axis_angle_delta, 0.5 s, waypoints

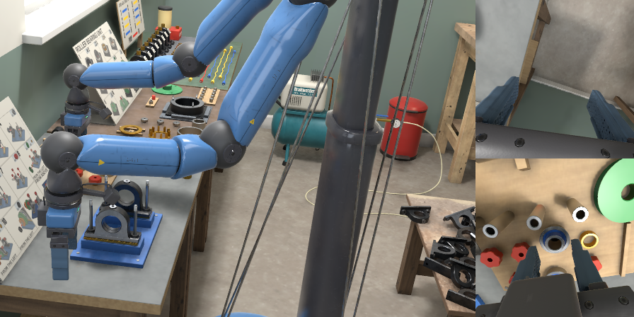R 598 -263 59, -1 0 -100, -17 -99 0, 45. L 531 398 130, 0 0 -100, 0 100 0, 94. Base. Camera 354 1441 832, -12 -90 -41, -99 9 9

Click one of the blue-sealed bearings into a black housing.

right position: -0.1 0.0 -2.7
left position: 0.0 0.0 0.0
base: 0.0 0.0 0.0
